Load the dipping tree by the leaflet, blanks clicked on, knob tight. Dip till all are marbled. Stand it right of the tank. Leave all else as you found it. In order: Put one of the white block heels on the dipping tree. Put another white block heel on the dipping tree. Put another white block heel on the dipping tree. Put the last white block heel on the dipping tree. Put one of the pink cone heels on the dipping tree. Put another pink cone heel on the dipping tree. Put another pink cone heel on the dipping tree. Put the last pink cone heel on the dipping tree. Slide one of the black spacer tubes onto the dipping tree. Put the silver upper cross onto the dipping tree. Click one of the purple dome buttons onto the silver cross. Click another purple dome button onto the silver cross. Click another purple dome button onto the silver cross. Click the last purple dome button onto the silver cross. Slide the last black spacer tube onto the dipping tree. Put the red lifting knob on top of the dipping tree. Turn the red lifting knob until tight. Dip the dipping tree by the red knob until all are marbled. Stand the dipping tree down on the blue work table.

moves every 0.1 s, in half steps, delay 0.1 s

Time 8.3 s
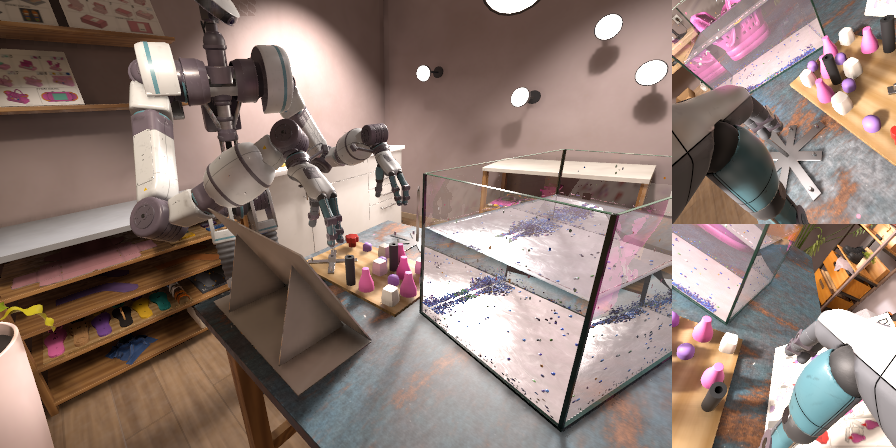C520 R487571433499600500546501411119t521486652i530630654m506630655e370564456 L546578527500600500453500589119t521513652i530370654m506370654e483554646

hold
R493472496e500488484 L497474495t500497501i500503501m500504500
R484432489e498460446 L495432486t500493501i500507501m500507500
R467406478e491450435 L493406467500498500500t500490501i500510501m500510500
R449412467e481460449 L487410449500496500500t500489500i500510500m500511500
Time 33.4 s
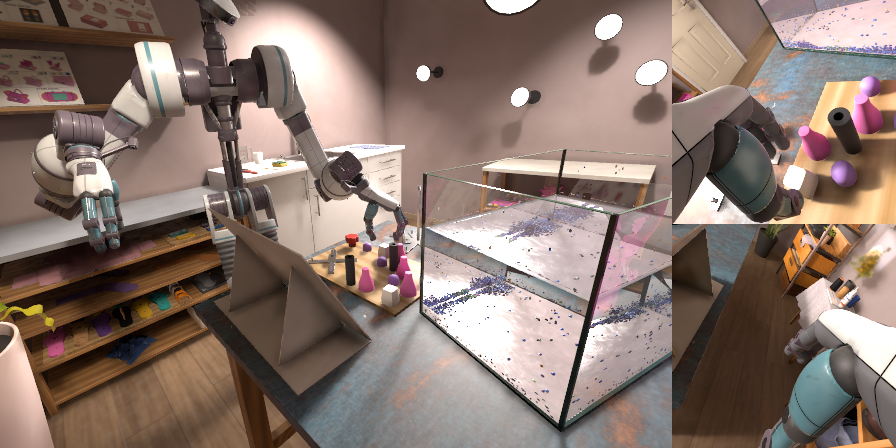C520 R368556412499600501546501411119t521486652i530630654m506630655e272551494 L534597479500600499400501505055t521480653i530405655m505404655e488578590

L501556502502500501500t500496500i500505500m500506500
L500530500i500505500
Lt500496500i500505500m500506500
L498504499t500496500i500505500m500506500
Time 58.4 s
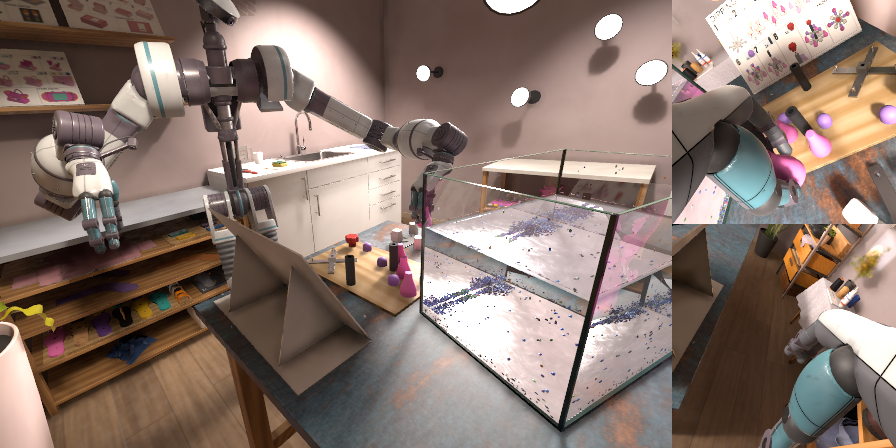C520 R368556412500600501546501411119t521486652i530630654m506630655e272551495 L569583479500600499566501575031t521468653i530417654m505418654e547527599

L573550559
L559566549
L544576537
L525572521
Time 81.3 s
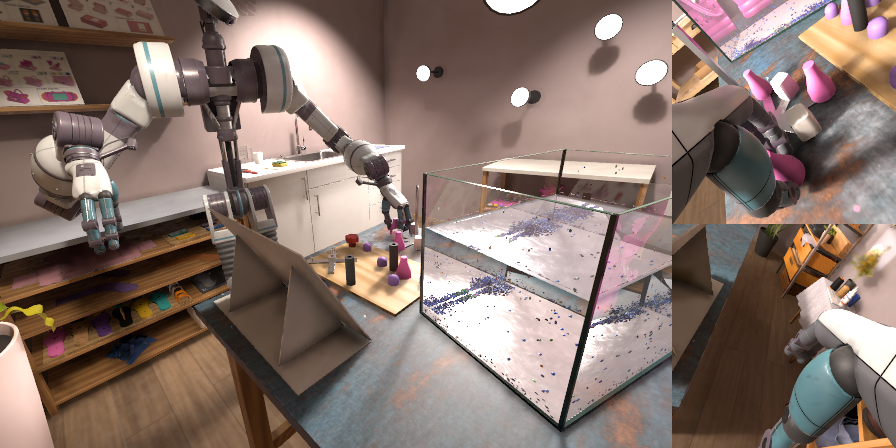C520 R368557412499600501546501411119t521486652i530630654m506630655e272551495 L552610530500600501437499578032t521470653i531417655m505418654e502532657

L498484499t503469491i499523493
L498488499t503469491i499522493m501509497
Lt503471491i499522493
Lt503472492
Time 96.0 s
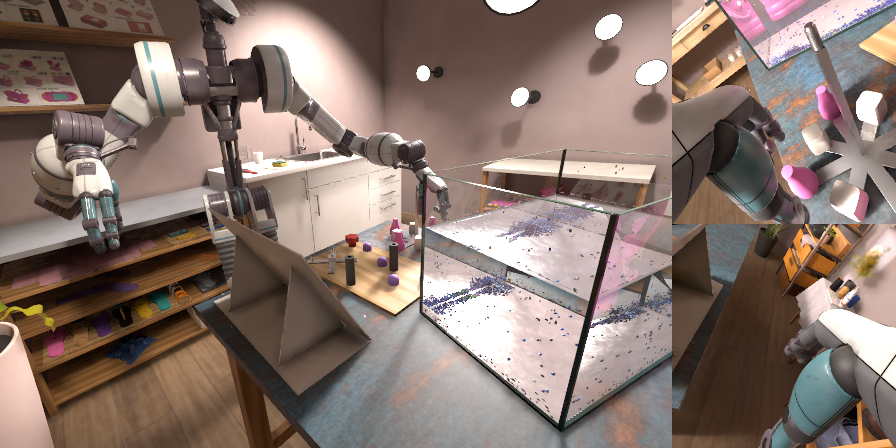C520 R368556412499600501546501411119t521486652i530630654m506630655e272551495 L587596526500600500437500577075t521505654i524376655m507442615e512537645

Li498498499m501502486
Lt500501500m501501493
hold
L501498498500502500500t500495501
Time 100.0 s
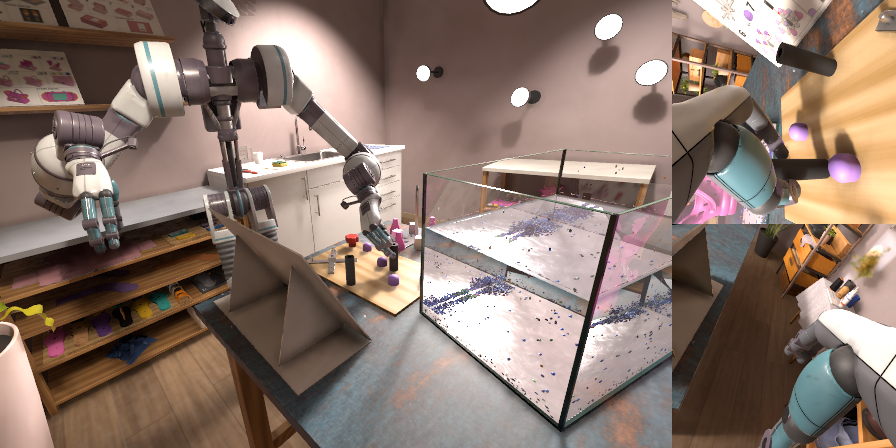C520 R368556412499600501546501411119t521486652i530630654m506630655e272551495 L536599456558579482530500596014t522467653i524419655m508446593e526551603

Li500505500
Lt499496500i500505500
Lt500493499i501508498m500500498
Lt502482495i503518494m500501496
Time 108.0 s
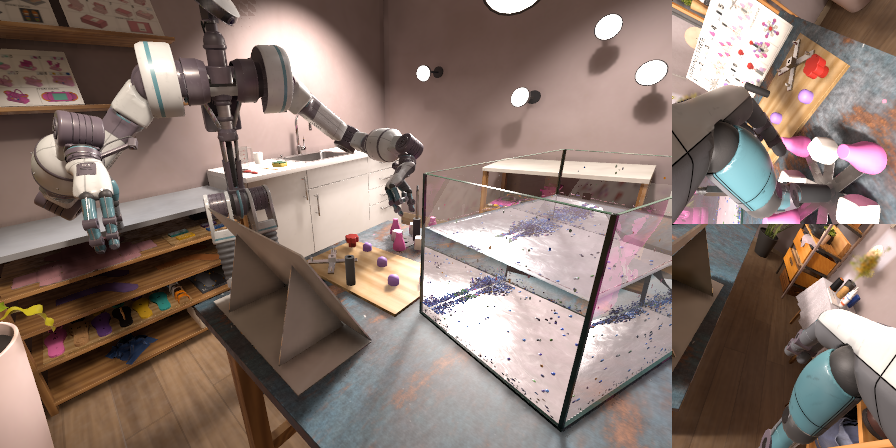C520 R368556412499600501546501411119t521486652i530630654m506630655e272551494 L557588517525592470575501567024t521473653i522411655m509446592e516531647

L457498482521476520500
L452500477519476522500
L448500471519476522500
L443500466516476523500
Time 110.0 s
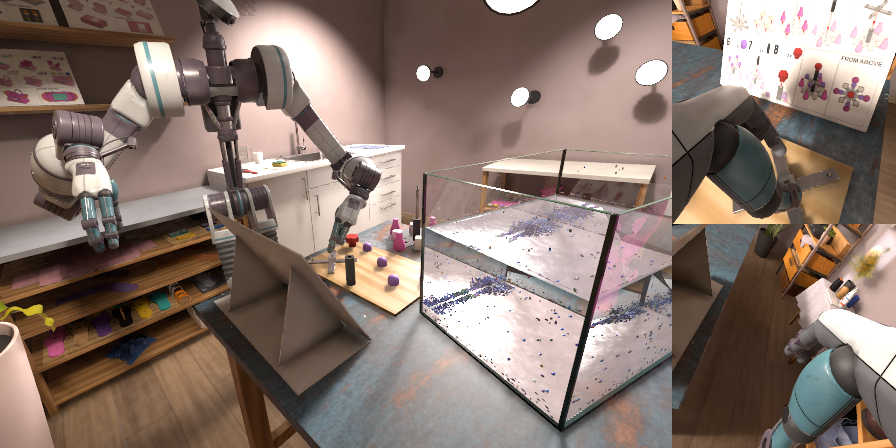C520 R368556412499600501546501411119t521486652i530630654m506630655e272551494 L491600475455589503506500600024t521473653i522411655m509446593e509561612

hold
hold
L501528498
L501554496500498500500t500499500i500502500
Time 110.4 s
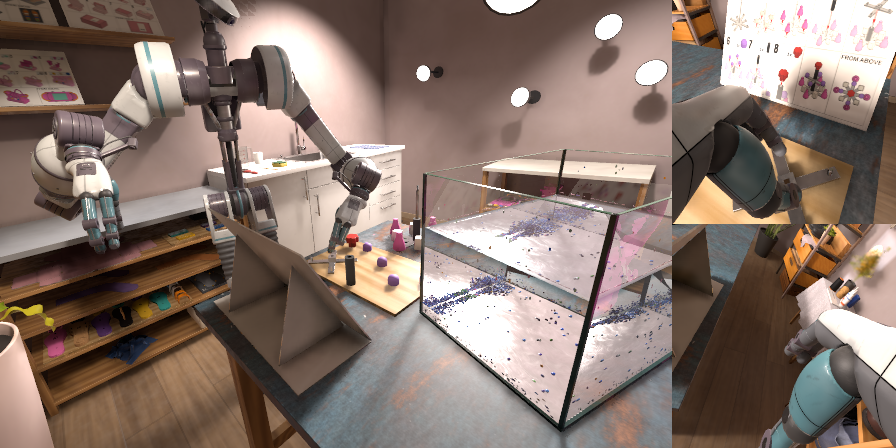C520 R368556412499600501546501411119t521486652i530630654m506630655e272551494 L491602475455589503506500600024t521473653i522411655m509446593e509562612

L501552498t500496500i501505500
L500528500
L502510501t500496500i501505500
Lt500497500i500505500
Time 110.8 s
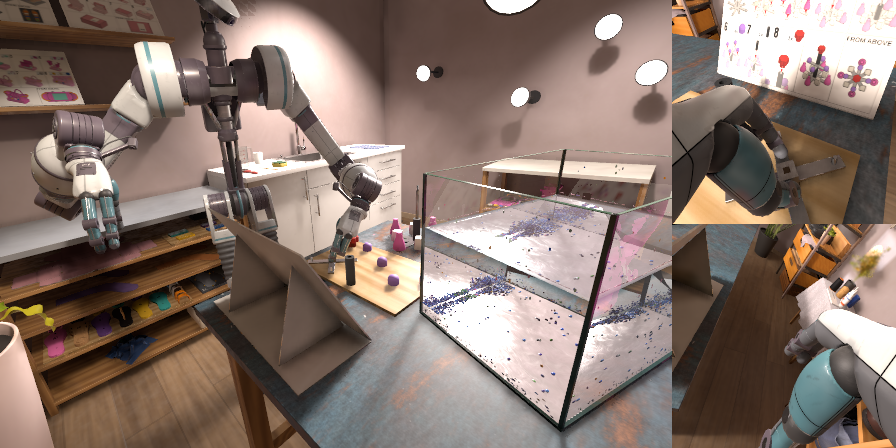C520 R368556412499600501546501411119t521486652i530630654m506630655e272551494 L491609475455589503505500600018t522469653i523416655m509446593e506563612

L500500500t500497500i500505500
Lt500497500i500505500
Lt500496500i501505500
Li501505500
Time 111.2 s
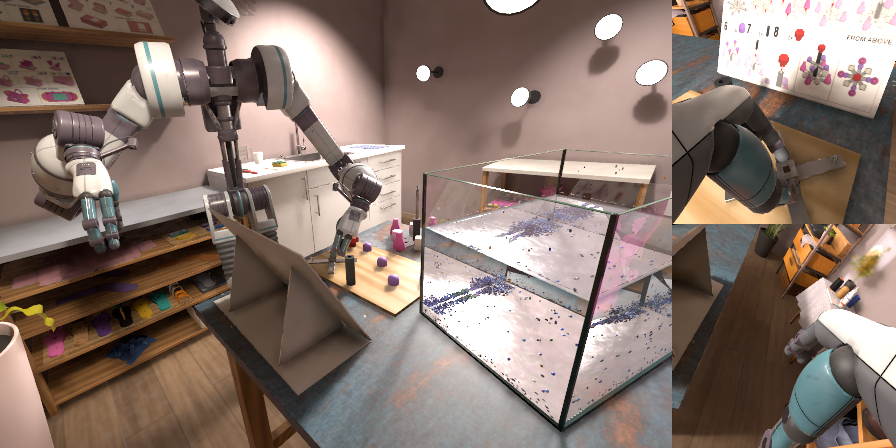C520 R368556412499600501546501411119t521486652i530630654m506630655e272551494 L491609475455589503505500600011t522465653i523422655m509446593e506563612

Lt500496500i501505500
Lt500496499i501506498
Lt501485496i502515495m500500497
L500492500t502474491i504525490m500501496
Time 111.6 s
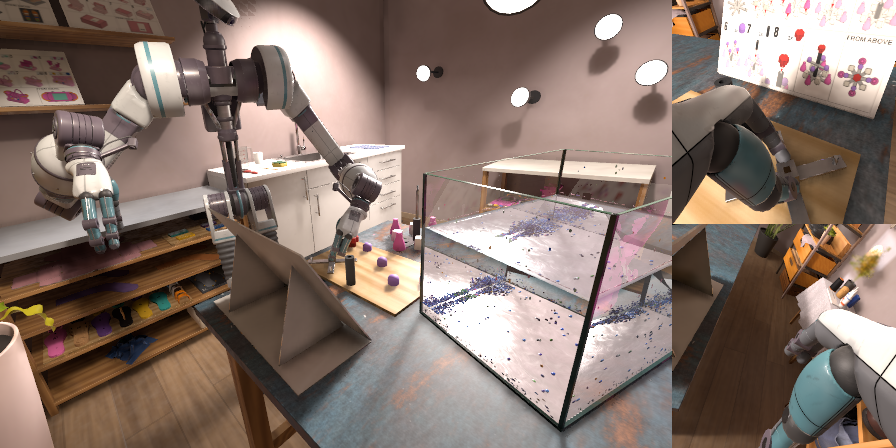C520 R368556412499600501546501411119t521486652i530630654m506630655e272551494 L491609475455589503505500600009t522464653i524424655m509446592e506563612

L502454501t503472490i505527489
L506410502500502500500t503472490i505528489m500500496
L514388504500510500500t504473491m500500496e549470488
L521394508500522500500t506474491m500500496e560466479
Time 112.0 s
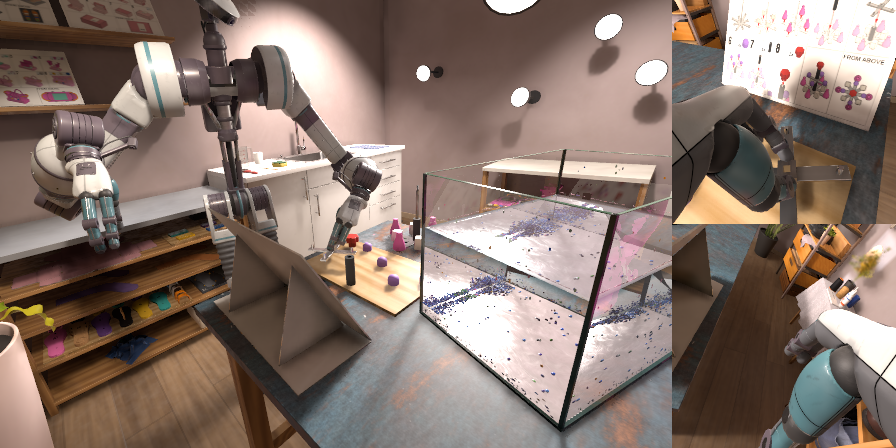C520 R368556412499600501546501411119t521486652i530630654m506630655e272551494 L492594476455589504508500600006t518462652i527425655m509446587e512559611

L528406510499530502500t508473491m500500496
L534420513501536502500
L539432515502538501500t509473491m500500496
L541442515502540501500
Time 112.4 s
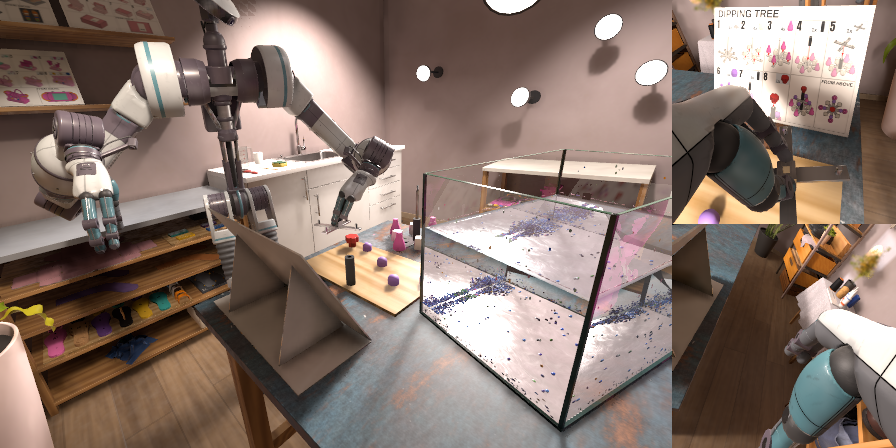C520 R368556412499600501546501411119t521486652i530630654m506630655e272551494 L499577479458590514532500595006t518462652i527425655m509446582e526551605

L541450515501540502500t509472490m500499497
L541456515501540502500
L541460515502540501500
L541464515500540500500t509472490m500499499
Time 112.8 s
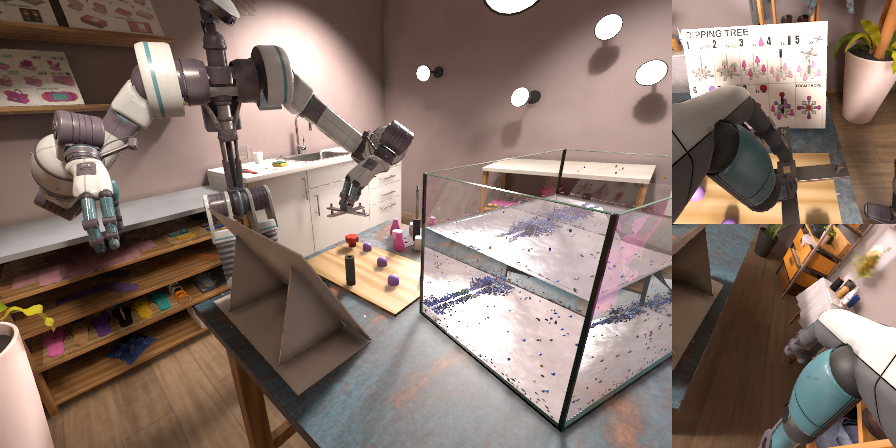C520 R368556412499600501546501411119t521486652i530630654m506630655e272551494 L508567483463589526557500582007t520462653i527425655m509445580e535544597

L543468518500538500500
L543470518502538501500
L543474518502540501500
L543476516502540501500e541452464
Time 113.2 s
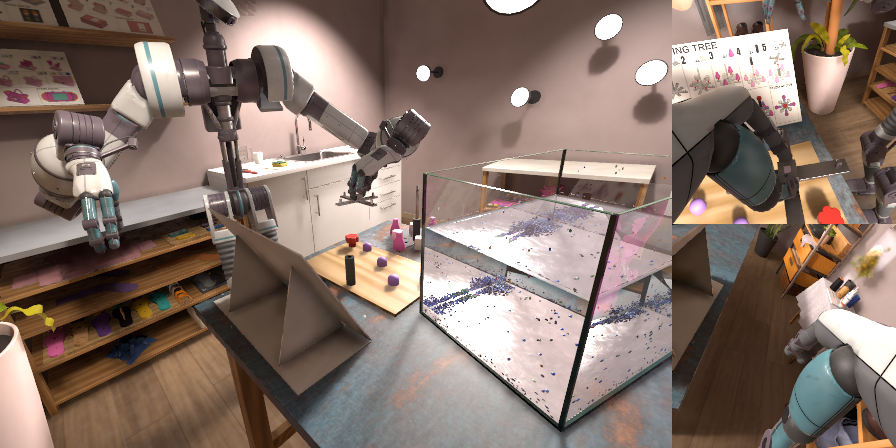C520 R368556412499600501546501411119t521486652i530630654m506630655e272551494 L517561487472589535578500563007t522462653i527425655m509444579e541539589

L543478518502540501500e551430473
L545478518502538501500e552424477
L542480520502538501500t508472490e544430477
L540482519500538500500e538436475
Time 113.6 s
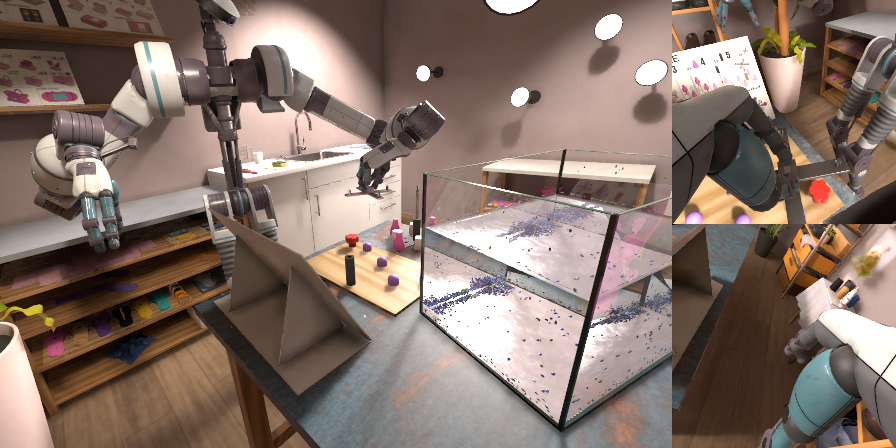C520 R368556412499600501546501411119t521486652i530630654m506630655e272551494 L526557491482589542592500539008t522463653i527425655m509444579e551524584

L541480517500538500500e532438475
L541486517501538498500e528442474
L542484520501538498500e525444478
L540486519502538501500e522448479
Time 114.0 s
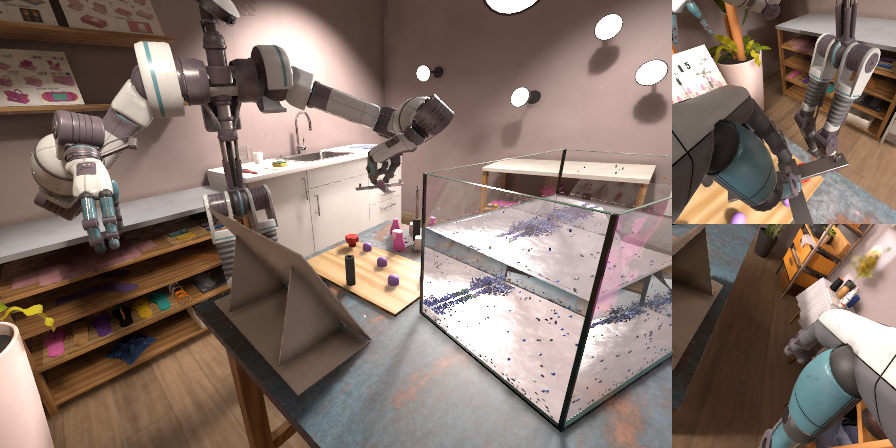C520 R368556412499600501546501411119t521486652i530630654m506630655e272551495 L536553495495589545599500511008t525463653i526425655m509444579e557512579

L540486519502538501500e520450481
L538488519501538498500e521442483
L536490518501536498500e523428485
L536490518500534500500e523420485
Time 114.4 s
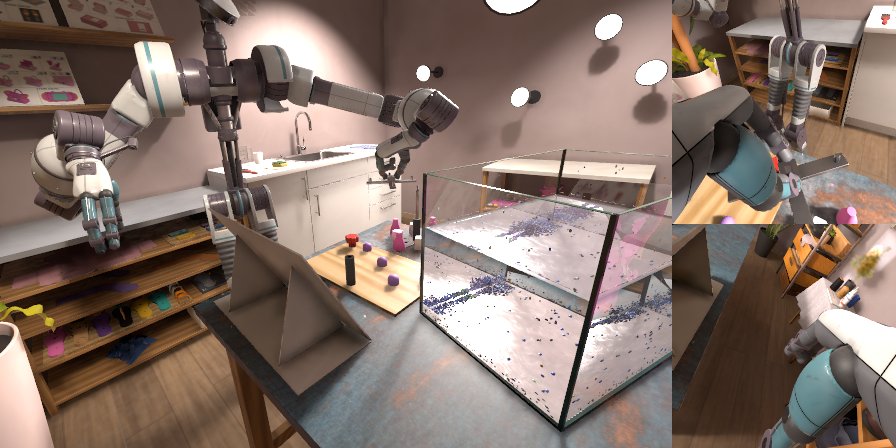C520 R368556412499600501546501411119t521486652i530630654m506630655e272551494 L545551500507589545599500484008t525463653i526425655m509444579e562499576

L536490518500534500500e518420486
L536490518500536500500e514426487
L536490518501538498500e512430487
L536494520501538498500e509434490
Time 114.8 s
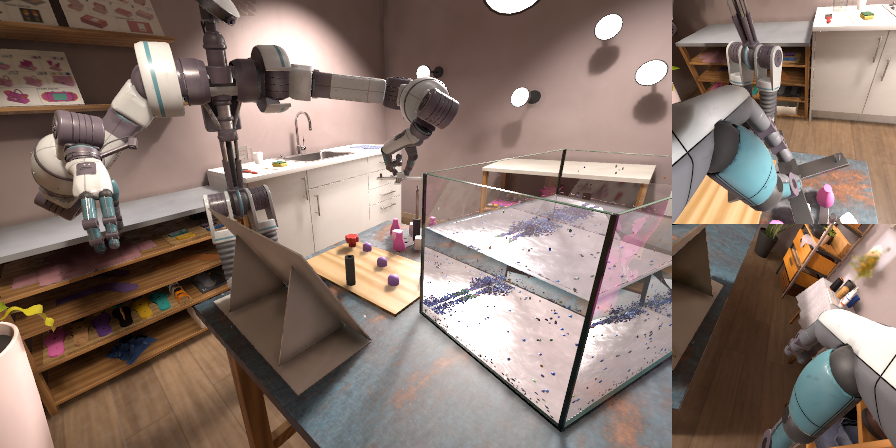C520 R368556412499600501546501411119t521486652i530630654m506630655e272551494 L553549504518589541591500459008t525463653i526425655m509444579e565483573

L536494520500538500500e506440493
L536492520500538500500e504444495
L534496520501538498500e503454497
L532496519501538498500e502462501
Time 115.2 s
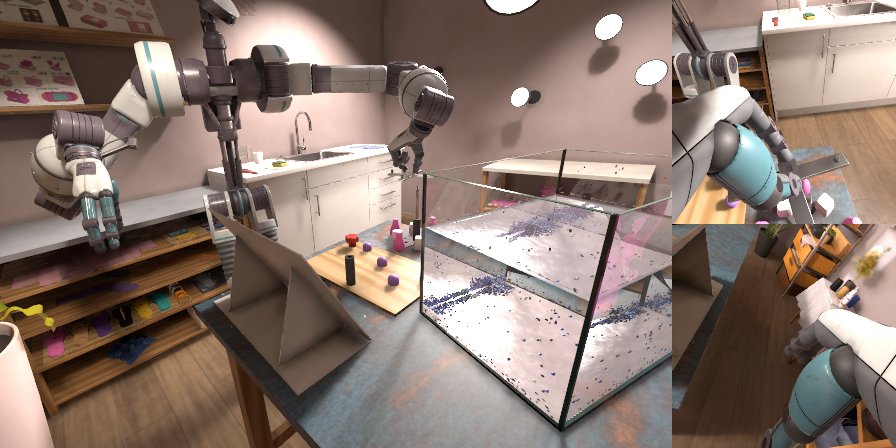C520 R368556412499600501546501411119t521486652i530630654m506630655e272551495 L562549508529589534576500435008t525463653i526425655m509444579e566471573

L529500514501532498500e501472502
L522510510501524498500e500484500
L512522508501514498500e501496496
L504528501
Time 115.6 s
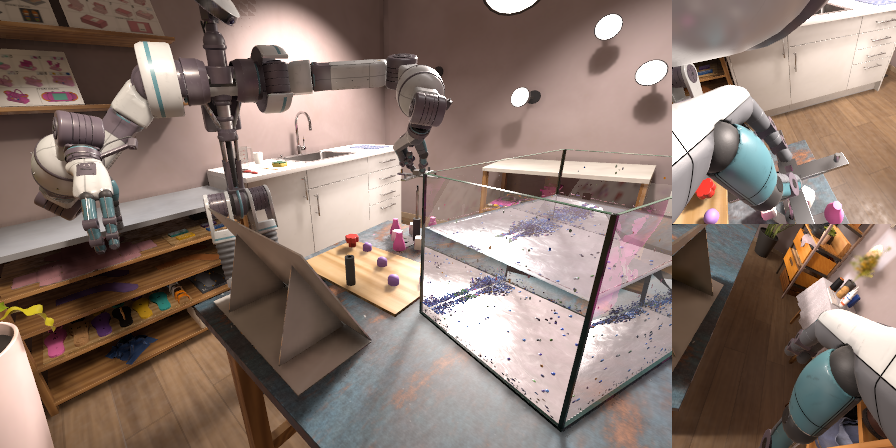C520 R368556412499600501546501411119t521486652i530630654m506630655e272551494 L567551510535589529563500422008t525463653i526425655m509444579e566467573

L498526499
L499510498500500500500
hold
hold
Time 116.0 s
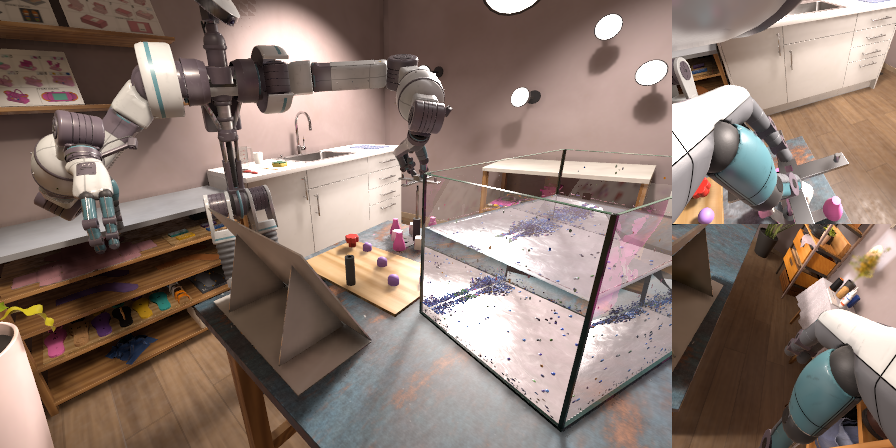C520 R368556412499600501546501411119t521486652i530630654m506630655e272551494 L567555510535589529563500422008t525463653i526425655m509444579e566468572

hold
hold
L497504495499498502500
L494510492498498506500
L496508493
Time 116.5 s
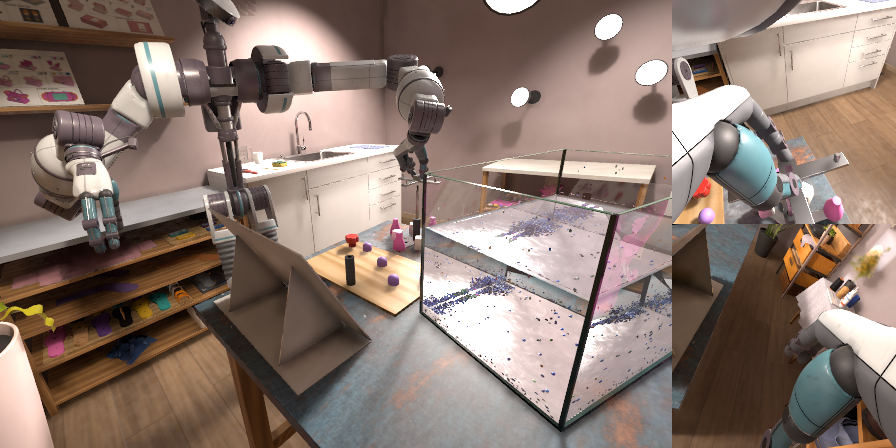C520 R368556412499600501546501411119t521486652i530630654m506630655e272551494 L567555510534590529563501423008t525463653i526425655m509444579e566469571

hold
hold
hold
hold
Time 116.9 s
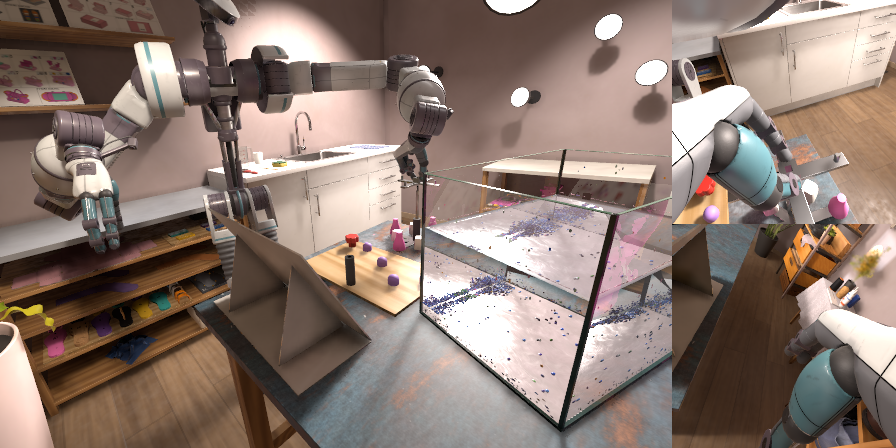C520 R368556412499600501546501411119t521486652i530630654m506630655e272551494 L566556509533590528563501423008t525463653i526425655m509444579e566469571

L499500502501502502500
hold
L500506500
L500512500
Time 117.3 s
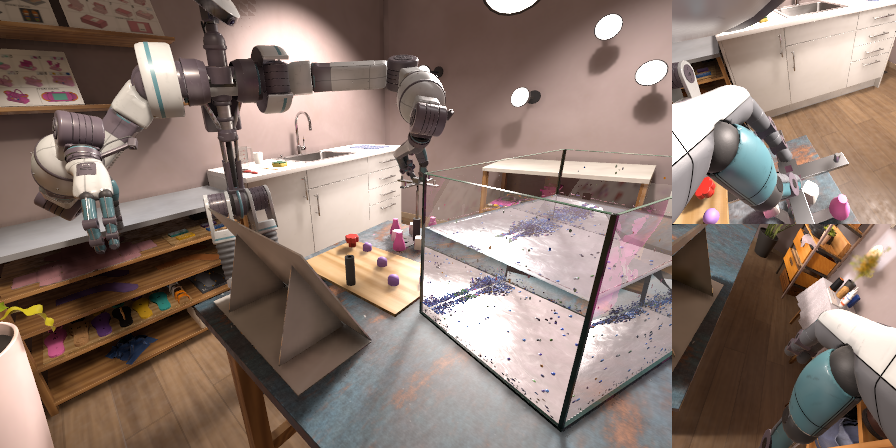C520 R368556412499600501546501411119t521486652i530630654m506630655e272551494 L566557509532590528563502422008t525463653i526425655m509444579e566469571

L498518499t503472490
L498516499
hold
L499502502
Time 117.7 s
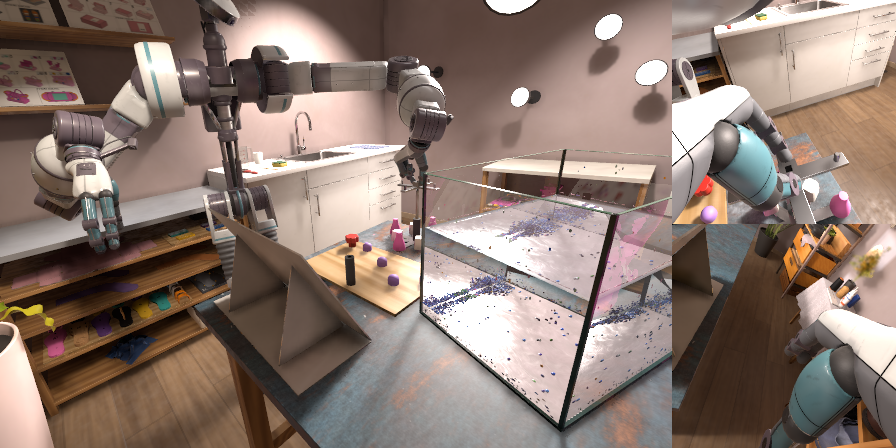C520 R368556412499600501546501411119t521486652i530630654m506630655e272551494 L566560509532590529563502422008t525463653i526425655m509444579e566471570

hold
hold
L502500499504500509500
L507504498506500514500
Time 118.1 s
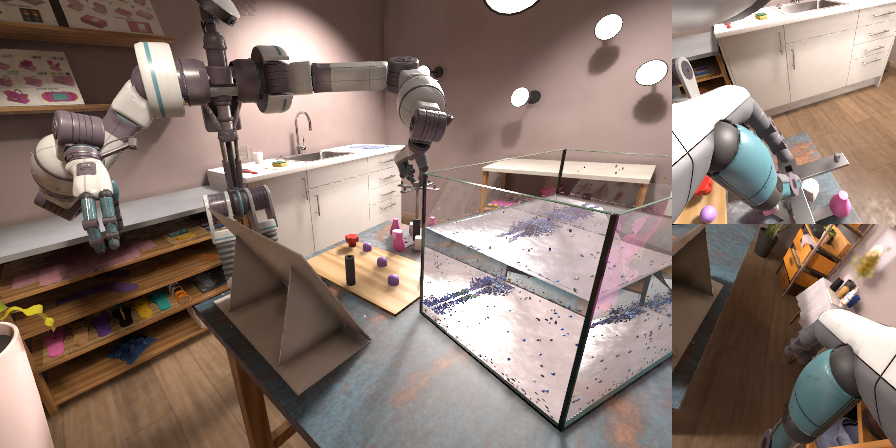C520 R368556412499600501546501411119t521486652i530630654m506630655e272551494 L566560509530591529563504422008t525463653i526425655m509444579e566471569

L506508500
L502512501501500502500
L498512501
L495510503499500498500
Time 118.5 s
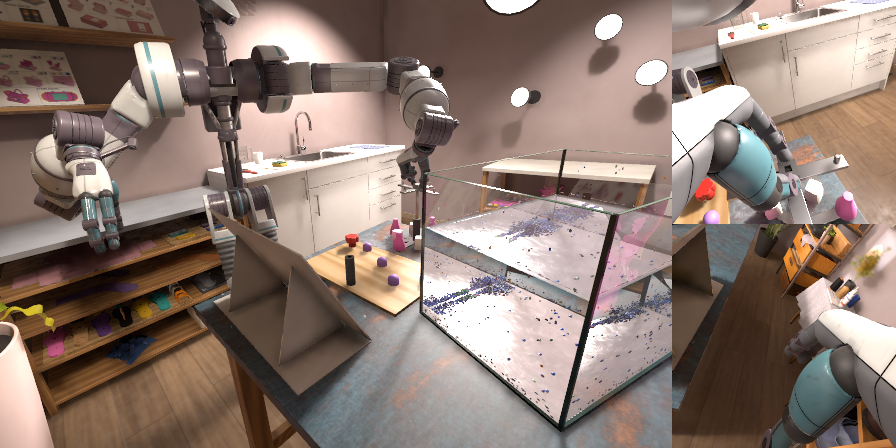C520 R368556412499600501546501411119t521486652i530630654m506630655e272551494 L567563509526591531562509422008t525463653i526425655m509444579e566472568

L497506503
hold
hold
hold
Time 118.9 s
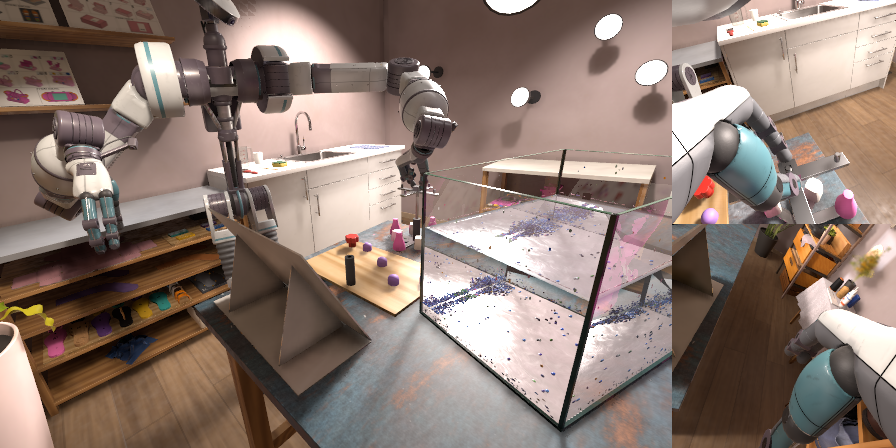C520 R368556412499600501546501411119t521486652i530630654m506630655e272551494 L567564509527591530562507422008t525463653i526425655m509444579e566472568

L498510501501500498500
L498526501e497504487
L498552501502500499500e498514479
L499574502e497526474
L499590504e496536470
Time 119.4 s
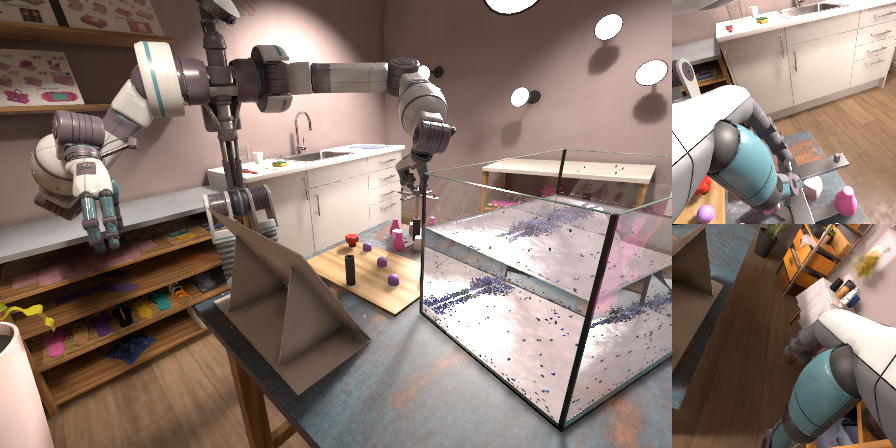C520 R368556412499600501546501411119t521486652i530630654m506630655e272551495 L566571509528591531563507422008t525463653i526425655m509444579e566476564

L499584502t502479493i501521492e495532474
L498564501t501493498i500507498e495526480
L499540502t500501500i501500500e497516489
L498516501i501499500
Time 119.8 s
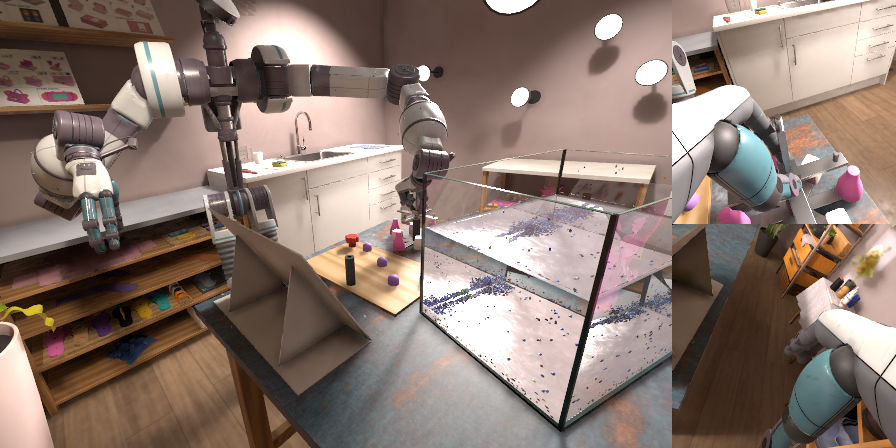C520 R368556412499600501546501411119t521486652i530630654m506630655e272551494 L566587509528591532563508422009t525464653i525425655m509444579e565481559

Lt501500500i501499500
Li500499500
Lt500501500i500497500
L502500501t498505500i499492500m500501504
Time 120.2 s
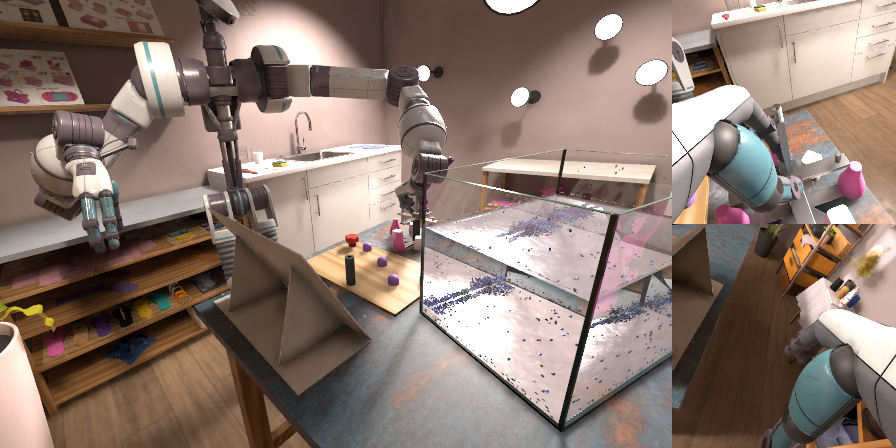C520 R368556412499600501546501411119t521486652i530630654m506630655e272551495 L566589509528591531563507422012t526466653i526423655m509444579e565482559

L501494498t497507500i498491500m500500507
L492464492t495508500i497493500m500500507
L486436484t497503500m500500508
L489446487t498499500m500501506
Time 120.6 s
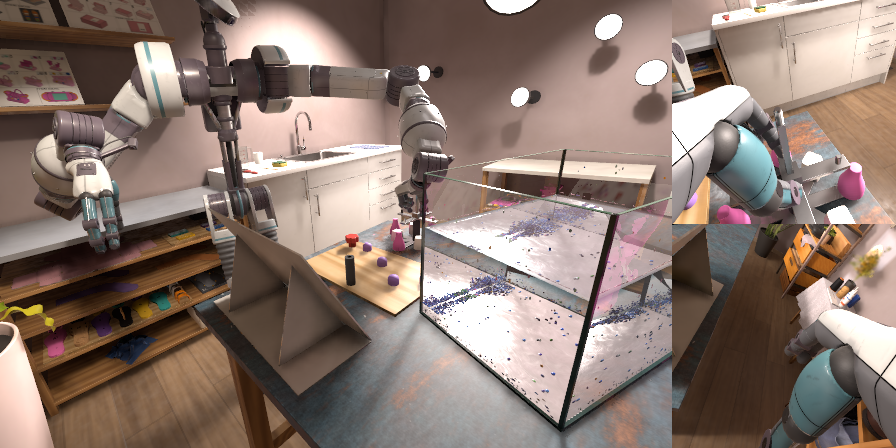C520 R368556412499600501546501411119t521486652i530630654m506630655e272551494 L565584508528591531562507422024t522473653i524414655m509445586e565479560

Lt500497500m500501505
Lt500497500m500500503
hold
L501500498
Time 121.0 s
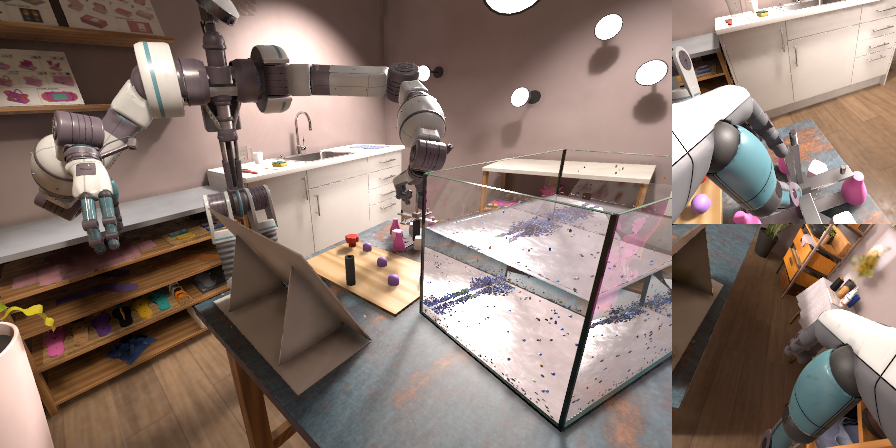C520 R368556412499600501546501411119t521486652i530630654m506630655e272551494 L564579507528591531563507422021t521471653i523414655m509446592e565478561

Lm500500501
hold
L498500499
hold
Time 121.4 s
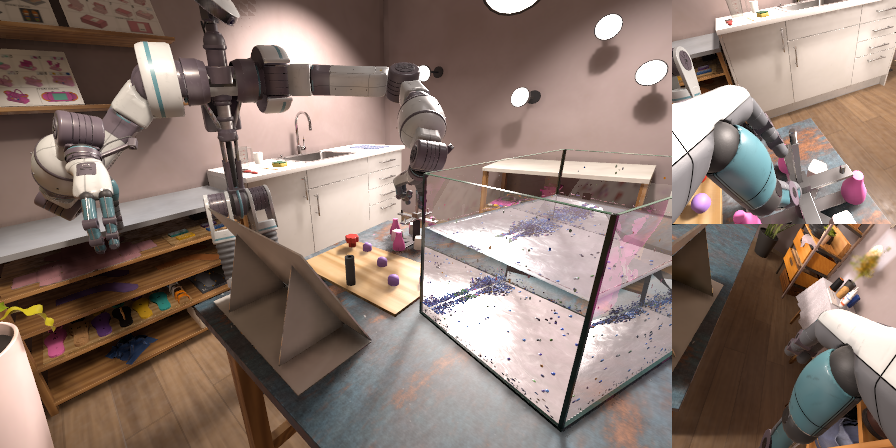C520 R368556412499600501546501411119t521486652i530630654m506630655e272551494 L564579507528591531563507422020t522470653i523414655m509446593e565478560

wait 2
Lt500501500i499498500m500500501
Lt500510502i500487502m499499511
Lt499525502i502476502m498484540
Lt500536500i505465500m496450557
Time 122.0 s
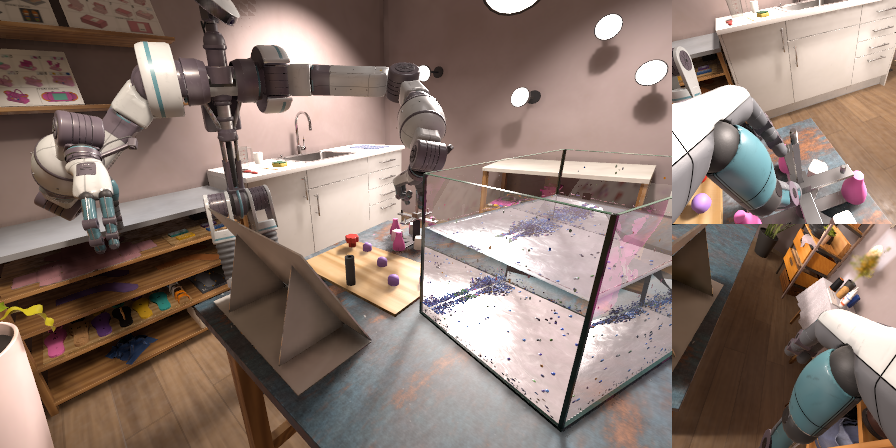C520 R368556412499600501546501411119t521486652i530630654m506630655e272551494 L564579507528591531563507422030t521476654i523406657m508446600e565478560

Lt500533497i505471497m498434548
Li505481497m499446521
Lm500468503
Lm500485499
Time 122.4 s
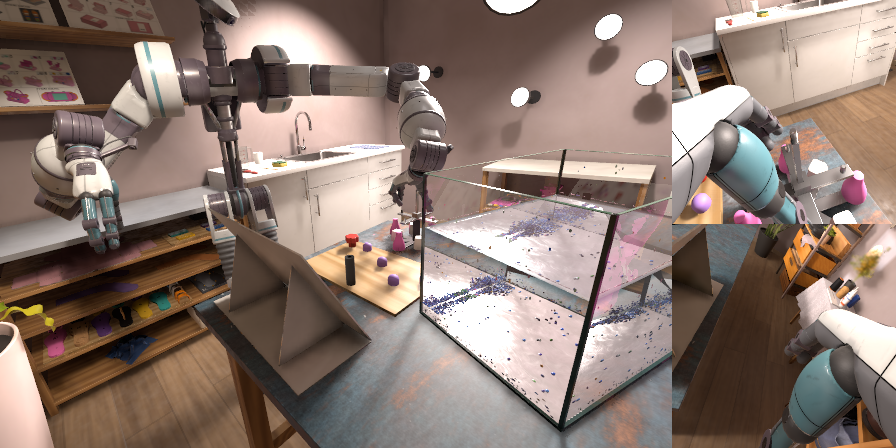C520 R368556412499600501546501411119t521486652i530630654m506630655e272551494 L564579507528591531563507422115t521512652i529372654m505381655e565478560

hold
hold
L488500482495486503500t500496501i501500500m501500500
L475500464492472506500t500492501i500503500m500504500
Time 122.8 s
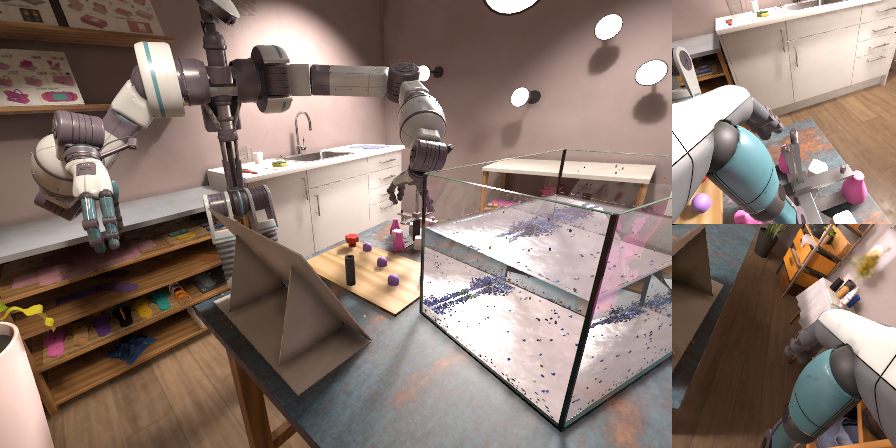C520 R368556412499600501546501411119t521486652i530630654m506630655e272551494 L564579507528591531563507423119t521513652i529373654m505370655e565479560

L467500456490466508500t500489501i500507500m500508500e498502485
L465504455490466508500t500489501i500508500m500510500
L465504453488466505500t500489500i500506499m500511500
L463506455488466505500t500489500i500506499m500511500
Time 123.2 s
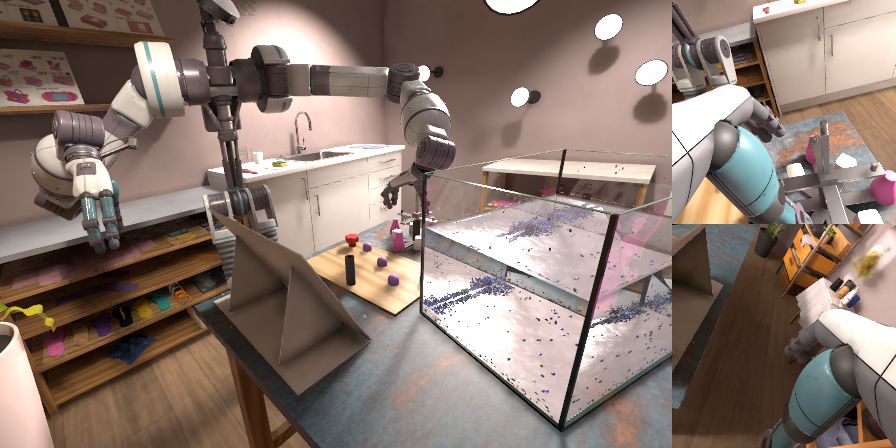C520 R368556412499600501546501411119t521486652i530630654m506630655e272551494 L556580497516594530580506440100t521500654i530382655m506379655e564480557

L463506455486466505500t500490500i500508500m500511500
L461508452484466506500t500490500i500510500m500511500
L461512452484468504500t500490500i500511500m500511500e499506504
L461514454484468504500t500491500i500510500m500511500e501504504
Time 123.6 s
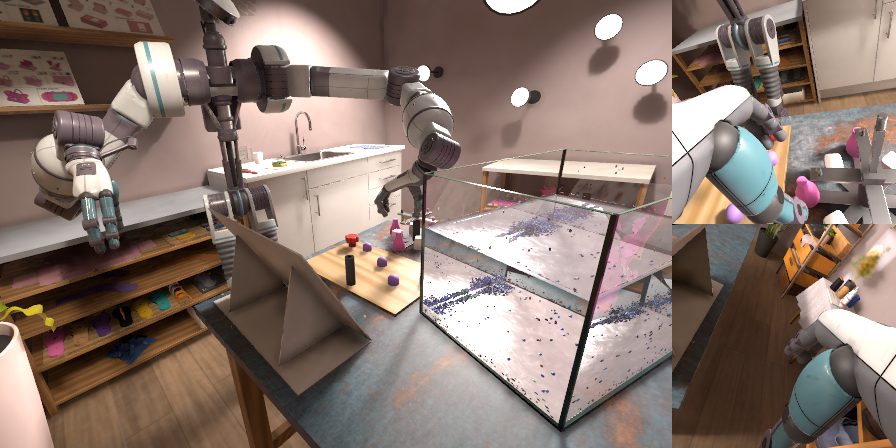C520 R368556412499600501546501411119t521486652i530630654m506630655e272551495 L548581487506597524592503461075t521488654i530392655m506393655e564482557

L461514452484466504500t500492500i500510500m500511500
L461518454485466502500t500492500i500510500m500511500
L463520455483466502500t500493500i500506500m500505500
L462526458483466502500t500498500i500505500m500505500
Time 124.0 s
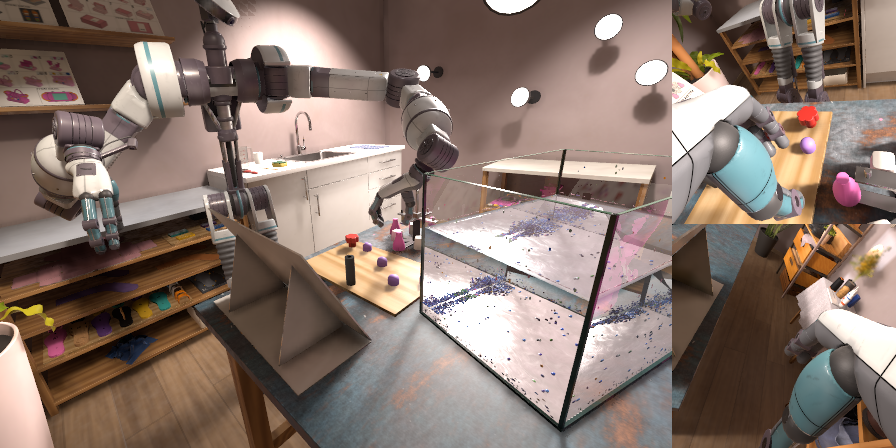C520 R368556412499600501546501411119t521486652i530630654m506630655e272551494 L539585476501599515599501483051t521478654i530405655m506407655e564484559

L462534458484466500500t500497500i500504500e500512516
L463542461484468500500t500495499i500506499m500504499e499514512
L470556467484474498500t500499500i500502500m500501500e496522505
L477564477488482499500t500500499e494528500
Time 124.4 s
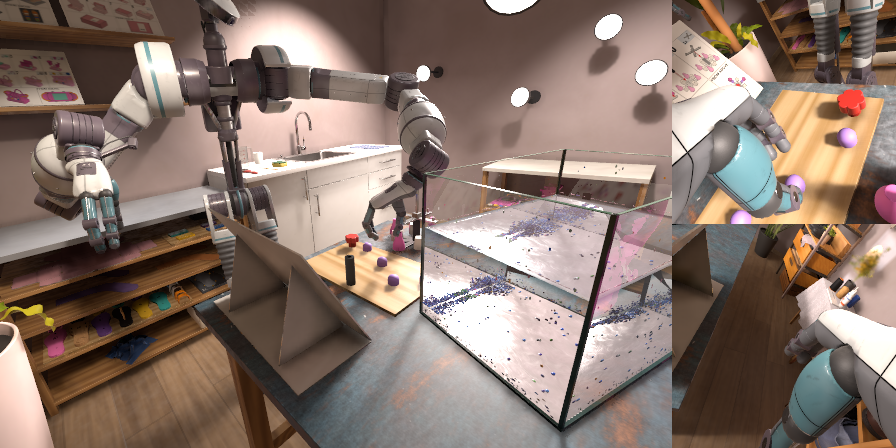C520 R368556412499600501546501411119t521486652i530630654m506630655e272551494 L532593467499600504600500507042t521473653i529411654m506410654e564488560

L489544489492490500500t500501500
L497518497
hold
L499500502500500500500
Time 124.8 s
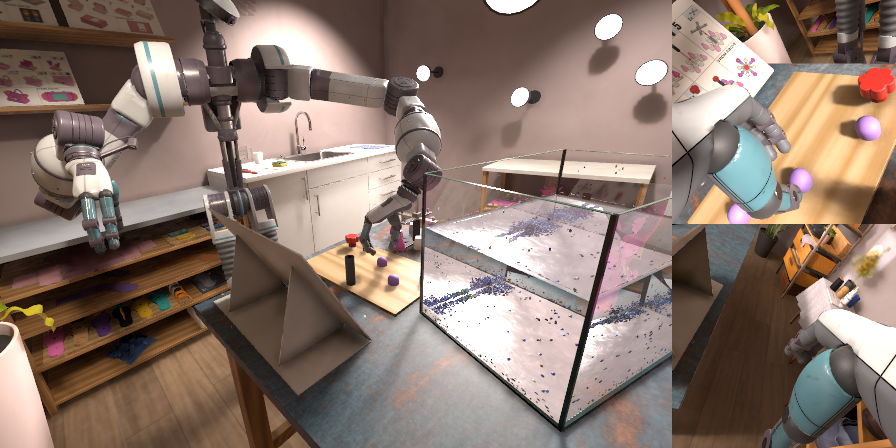C520 R368556412499600501546501411119t521486652i530630654m506630655e272551495 L529600465500600500599500513043t521474653i529410655m506410655e563491560

L500506500
L500532500
L499556502t500499500i500503500m500502500
L499550502t500495500i500506500m500505500
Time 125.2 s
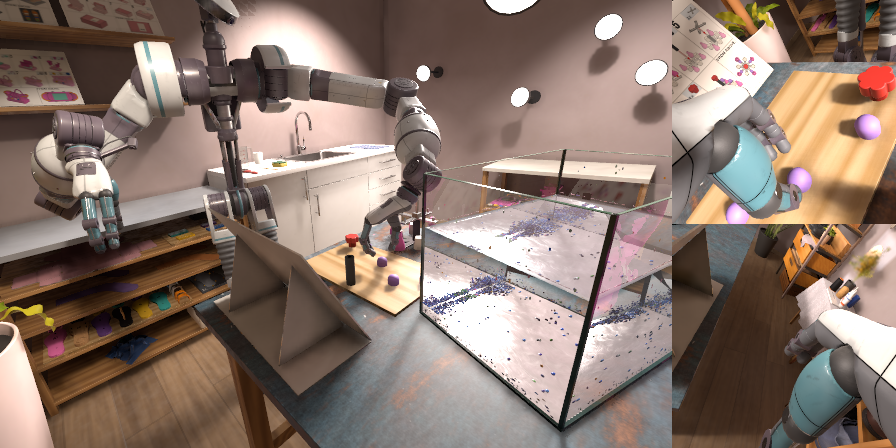C520 R368556412499600501546501411119t521486652i530630654m506630655e272551495 L529604465500600500599500513043t521474653i529410655m506410655e562494558

L501528498i500506500m500505500
L501510498t500496500i500506500m500505500
Lt500496500i500506500m500505500
Li500506500m500505500
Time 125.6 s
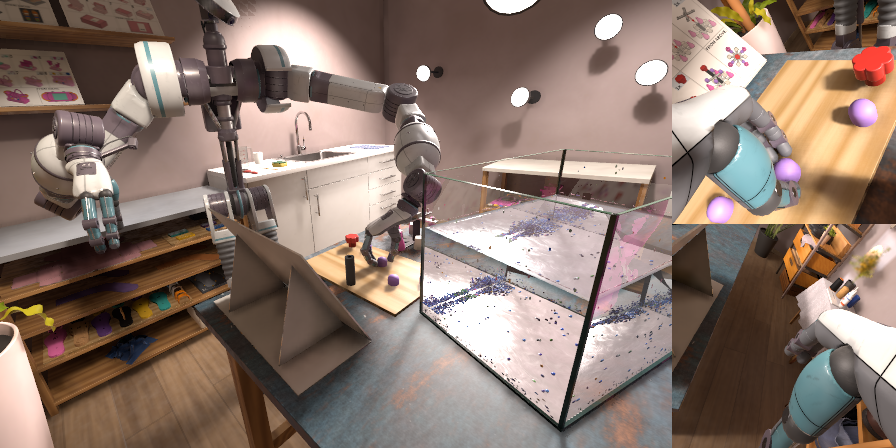C520 R368556412499600501546501411119t521486652i530630654m506630655e272551495 L529610465500600500599500513032t522469653i529417655m506416655e561496557

Lt500496500i500507500m500506500
Lt500501500i500502500m500506500
Lm500506500
Lt500498500i500503499m500501500
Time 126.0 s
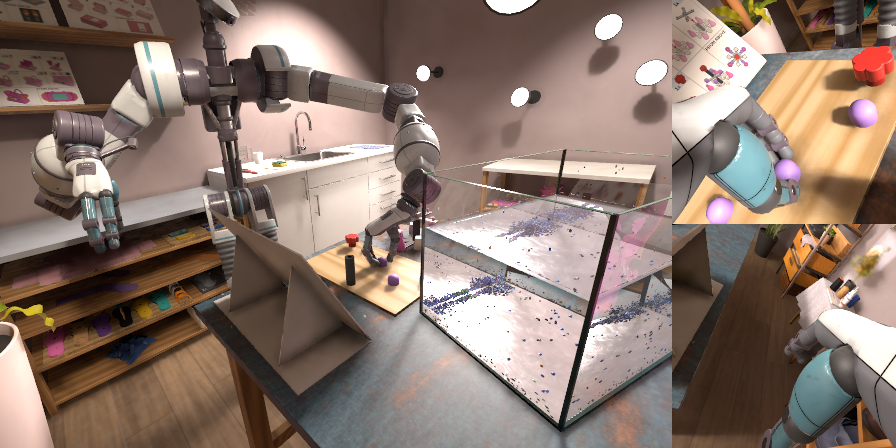C520 R368556412499600501546501411119t521486652i530630654m506630655e272551495 L529610465500600500599500513026t521469653i529421655m506423655e561496557

Lt500492499i500507498m500500499
Lt501488498i500508498m500501499
Lm500502499
Li500508498m500503499
